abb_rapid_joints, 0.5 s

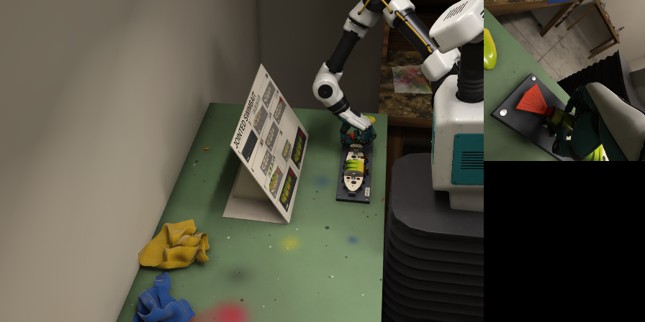R joints -43 137 111 -39 63 3, 279 -273 36, -1 21 -98, -100 -4 1, 16, tips 17 24 107, 17 66 107, 7 44 67, -10 41 60, -22 41 54. Torso joints 270. Base. Camera 265 1283 1226, 19 -76 -63, -98 -20 -5
MoveAbsJ [-42.9,137.4,110.8,-38.6,62.9,2.7], vmax, fine, tool0;
g_MoveTo 16.2;
Set_thumb [16.5,24.2,106.9];
Set_index [17.4,66.5,107.2];
Set_middle [6.6,44.4,67.1];
Set_ring [-9.9,41.4,59.7];
Set_little [-21.6,40.7,54.0];
Set_torso [269.7];
Set_base [0.0,0.0,0.0];

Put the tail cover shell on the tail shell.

MoveAbsJ [-43.7,141.2,111.4,-39.4,61.5,8.6], vmax, fine, tool0;
g_MoveTo 13.5;
Set_thumb [15.9,26.1,105.8];
Set_index [18.2,63.2,106.6];
Set_middle [6.1,44.4,66.5];
Set_ring [-10.0,41.4,59.8];
Set_little [-21.3,40.7,54.0];
